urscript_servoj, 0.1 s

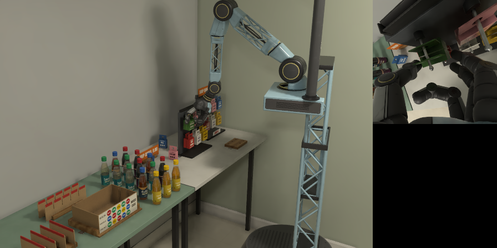R joints 3 47 -6 129 -21 -27 148, 657 -52 1031, 48 5 -87, -58 -73 -36, 63, tips 0 -42 176, 30 42 178, 0 45 178, -30 -26 119. Torso joints 783. Base. Camera -190 2467 1901, 32 -90 -31, -94 -33 0
servoj([0.0506, 0.8252, -0.0967, 2.2566, -0.3733, -0.4689, 2.5859])
rq_move(150)
set_thumb([0.000, -0.042, 0.176])
set_index([0.030, 0.042, 0.178])
set_middle([0.000, 0.045, 0.178])
set_ring([-0.030, -0.026, 0.119])
set_torso([0.783])
set_base([0.000, 0.000, 0.0000])

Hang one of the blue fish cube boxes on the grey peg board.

servoj([0.0491, 0.8174, -0.0972, 2.2669, -0.3704, -0.4711, 2.5834])
rq_move(149)
set_middle([0.000, 0.044, 0.178])
